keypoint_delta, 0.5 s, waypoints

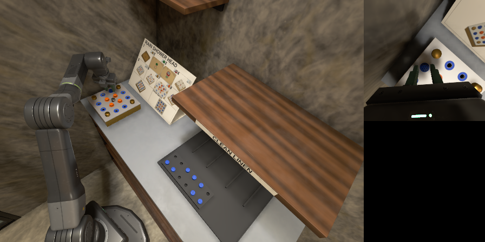R -340 735 758, 1 98 22, 100 0 -5, 30. Base. Camera 803, 8 79 60, 100 -10 0

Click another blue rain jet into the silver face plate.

R509484491500500500500500499 B500500500
